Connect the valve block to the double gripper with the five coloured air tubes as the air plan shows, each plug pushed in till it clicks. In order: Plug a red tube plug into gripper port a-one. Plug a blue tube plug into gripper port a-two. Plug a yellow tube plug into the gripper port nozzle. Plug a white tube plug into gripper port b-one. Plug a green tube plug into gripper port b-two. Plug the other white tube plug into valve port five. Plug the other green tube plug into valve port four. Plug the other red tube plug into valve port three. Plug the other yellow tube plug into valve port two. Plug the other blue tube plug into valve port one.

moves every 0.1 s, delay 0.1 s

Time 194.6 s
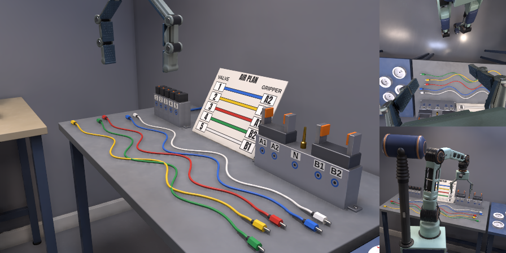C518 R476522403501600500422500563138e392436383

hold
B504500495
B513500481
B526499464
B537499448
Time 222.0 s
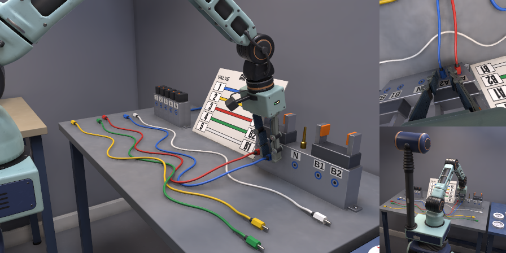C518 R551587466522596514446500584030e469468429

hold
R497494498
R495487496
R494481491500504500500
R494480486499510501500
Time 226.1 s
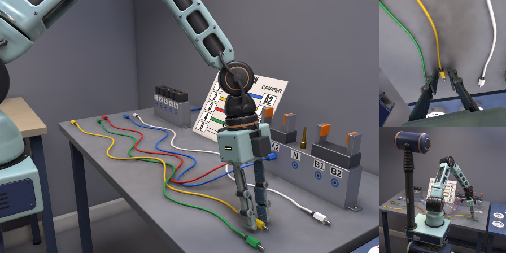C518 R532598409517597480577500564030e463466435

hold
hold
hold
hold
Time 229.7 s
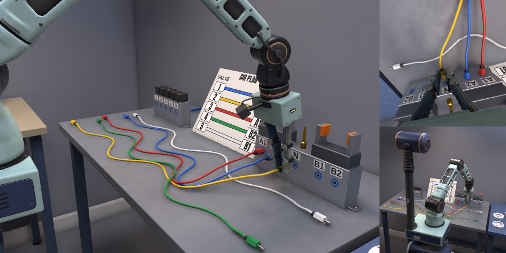C518 R555587448521597513447500585016e472467418

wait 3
R502500501500499500500
R504500503
R506500503
R506500504
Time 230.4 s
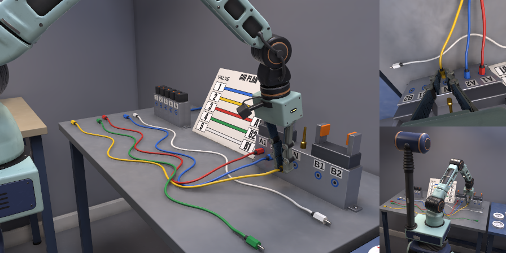C518 R556587448521597513446500584016e473468418

R506500504501500499500
R506500504
R505500503
hold
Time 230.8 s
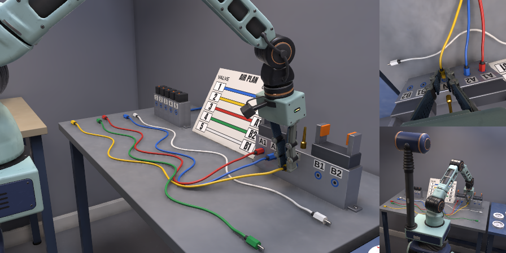C518 R558587449521597514446500584016e474469419

hold
hold
R505500504
R508500506
R510500507
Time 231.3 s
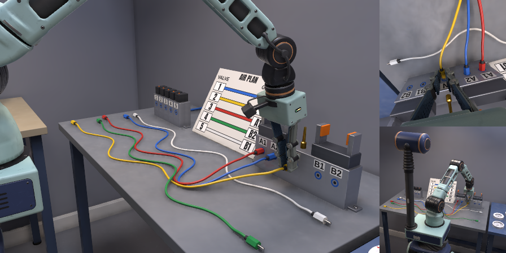C518 R559586450521597514447500585016e475470419

R510500507
R511501507
R510501507
hold
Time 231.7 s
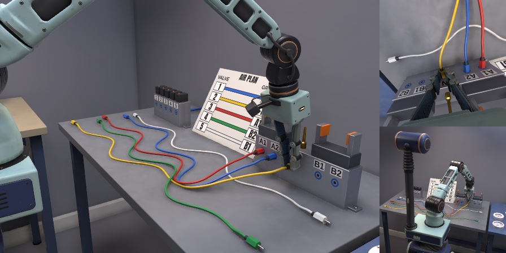C518 R560586451520597513446500584016e476472420

R508500505
R502500502
R497500499
R496500498
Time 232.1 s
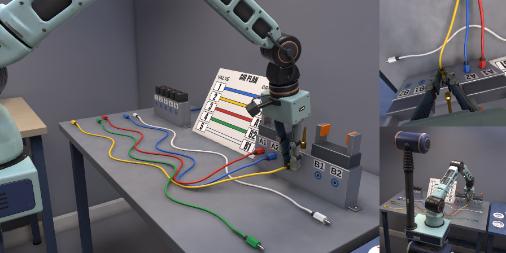C518 R560587451521597513446500584016e475471420

hold
hold
R499499500500500500500
hold
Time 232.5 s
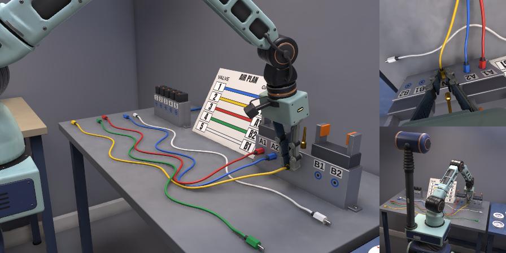C518 R560587451523596514447500585016e475470419

hold
hold
R500500500
hold
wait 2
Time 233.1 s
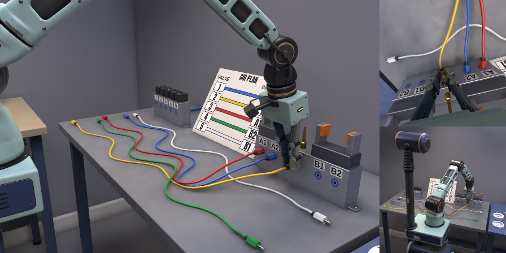C518 R560587451522596514447500585016e475470419

R500500500500500500514
hold
hold
hold
hold
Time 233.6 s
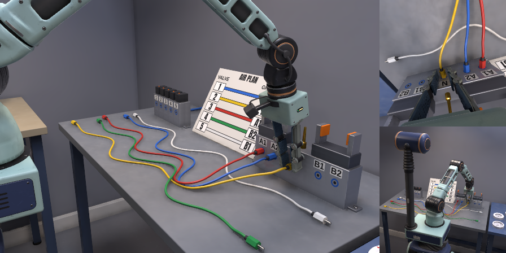C518 R560587451522596514447500585030e475470419

hold
R498494499
R495488497499500501500
R494482492499504501500
R495480488500509501500
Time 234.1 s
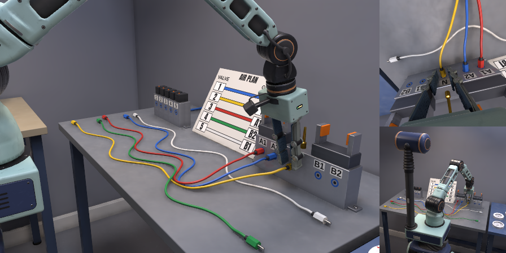C518 R559583450522597513447500585030e472467419

R495482484500514500500
R494488481500517500500
R496492481500518500500
R499493481500518500500
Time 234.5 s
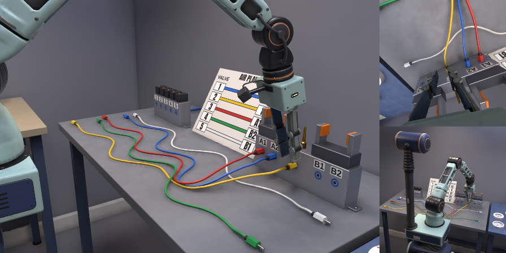C518 R556576443524597509467500594030e467462420

R501495483500519500500
R503497484499519500500
R505500485499519501500
R506501485500519501500
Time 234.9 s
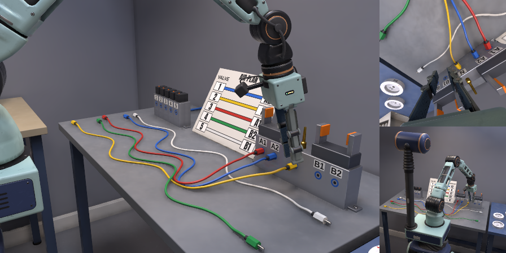C518 R557575435526597502494500600030e465461423

R507501486500519500500
R506501486499518500500
R507501486499519500500
R507501486500519500500
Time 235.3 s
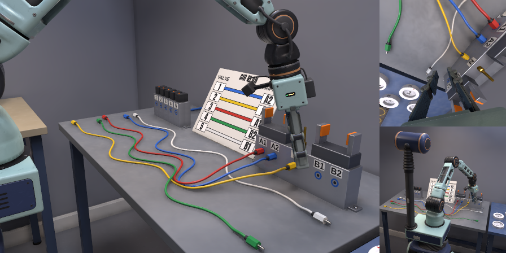C518 R559575429525597494523500597030e466464427

R507501487500518499500
R507501486499518499500
R506500486499518500500
R506501486500519500500
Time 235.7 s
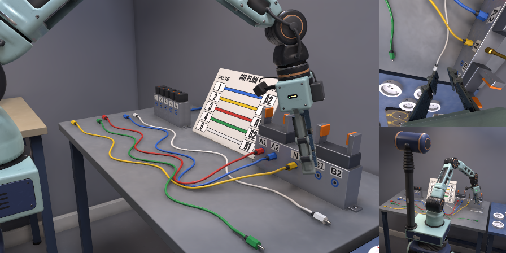C518 R562575423523597487549500587030e469468430

R507502486500519500500
R506505487500518500500
R506510488500517500500
R505515490500516500500
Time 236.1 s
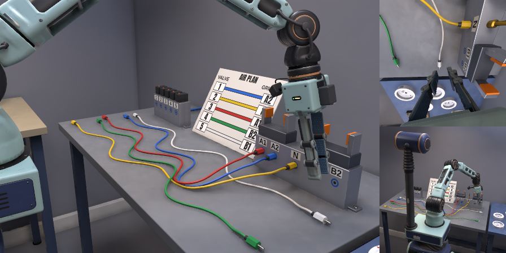C518 R565577417518597482571500570030e473474432

R503523493499513500500
R501529497499510500500
R500525499500507499500
R500516499500504499500
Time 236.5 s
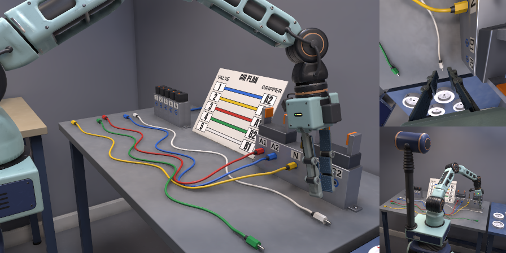C518 R566587415514597478583500556030e477482434

R500507500
hold
hold
hold
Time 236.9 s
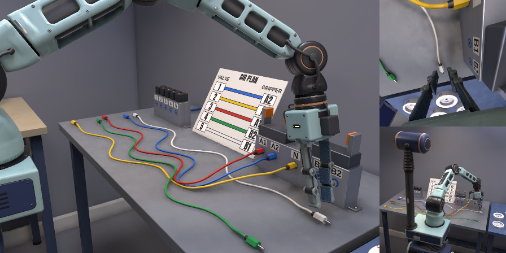C518 R566590415514597478584500554030e477483434

R499504499
R499508499500501500500
R499514498
R500517498
R500515499
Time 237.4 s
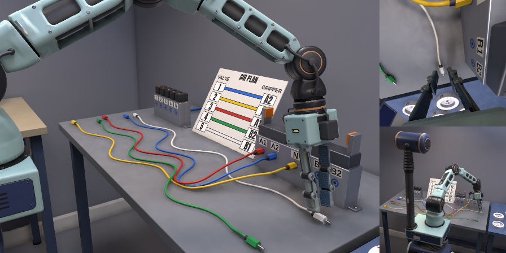C518 R566594414514597478584500553030e479486435

R500510500
R500505501
hold
hold
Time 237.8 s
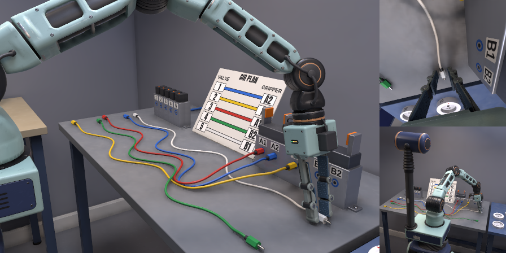C518 R566598414514596478585500553030e480487435

R500500500500500500470
hold
hold
hold
